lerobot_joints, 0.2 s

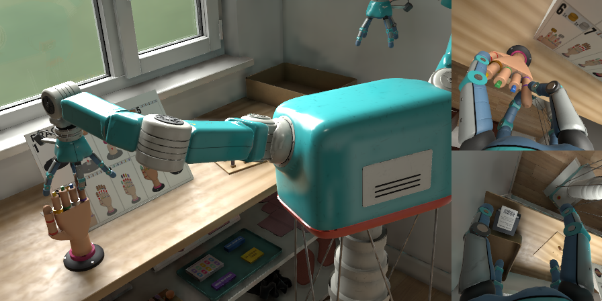R joints 130 78 -93 92 -57 105 131, 437 -324 328, 0 0 -100, 0 100 0, 126, tips 0 -73 123, 72 0 123, 0 72 123, -72 0 123. L joints 84 144 -84 96 -69 93 -22, 158 692 204, 3 2 -100, 99 11 4, 10, tips 0 12 122, 76 0 121, 0 -12 122, -80 0 121. Torso joints 298. Base. Camera -936 692 797, 84 -28 -46, -35 -93 -7
{"right_j1.pos": 129.8, "right_j2.pos": 78.0, "right_j3.pos": -93.2, "right_j4.pos": 91.6, "right_j5.pos": -57.2, "right_j6.pos": 105.1, "right_j7.pos": 131.4, "right_grip.pos": 100, "right_thumb_x.pos": 0.0, "right_thumb_y.pos": -72.6, "right_thumb_z.pos": 123.2, "right_index_x.pos": 72.4, "right_index_y.pos": 0.0, "right_index_z.pos": 123.3, "right_middle_x.pos": 0.0, "right_middle_y.pos": 72.4, "right_middle_z.pos": 123.3, "right_ring_x.pos": -72.4, "right_ring_y.pos": 0.0, "right_ring_z.pos": 123.3, "left_j1.pos": 84.4, "left_j2.pos": 143.8, "left_j3.pos": -83.6, "left_j4.pos": 96.2, "left_j5.pos": -68.9, "left_j6.pos": 92.5, "left_j7.pos": -22.0, "left_grip.pos": 8, "left_thumb_x.pos": 0.0, "left_thumb_y.pos": 11.8, "left_thumb_z.pos": 122.0, "left_index_x.pos": 76.0, "left_index_y.pos": 0.0, "left_index_z.pos": 121.3, "left_middle_x.pos": 0.0, "left_middle_y.pos": -11.6, "left_middle_z.pos": 121.6, "left_ring_x.pos": -80.0, "left_ring_y.pos": 0.0, "left_ring_z.pos": 120.6, "t1.pos": 297.5, "forward.pos": 0.0, "left.pos": 0.0, "turn_left.pos": 0.0}

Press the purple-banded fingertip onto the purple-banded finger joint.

{"right_j1.pos": 129.7, "right_j2.pos": 78.0, "right_j3.pos": -93.2, "right_j4.pos": 91.6, "right_j5.pos": -57.2, "right_j6.pos": 105.1, "right_j7.pos": 131.4, "right_grip.pos": 100, "right_thumb_x.pos": 0.0, "right_thumb_y.pos": -72.5, "right_thumb_z.pos": 123.2, "right_index_x.pos": 72.3, "right_index_y.pos": 0.0, "right_index_z.pos": 123.3, "right_middle_x.pos": 0.0, "right_middle_y.pos": 72.3, "right_middle_z.pos": 123.3, "right_ring_x.pos": -72.3, "right_ring_y.pos": 0.0, "right_ring_z.pos": 123.3, "left_j1.pos": 84.3, "left_j2.pos": 143.7, "left_j3.pos": -83.7, "left_j4.pos": 96.2, "left_j5.pos": -68.9, "left_j6.pos": 92.4, "left_j7.pos": -22.0, "left_grip.pos": 11, "left_thumb_x.pos": 0.0, "left_thumb_y.pos": 14.3, "left_thumb_z.pos": 122.0, "left_index_x.pos": 76.1, "left_index_y.pos": 0.0, "left_index_z.pos": 121.3, "left_middle_x.pos": 0.0, "left_middle_y.pos": -14.2, "left_middle_z.pos": 121.6, "left_ring_x.pos": -82.0, "left_ring_y.pos": 0.0, "left_ring_z.pos": 119.5, "t1.pos": 297.5, "forward.pos": 0.0, "left.pos": 0.1, "turn_left.pos": 0.0}
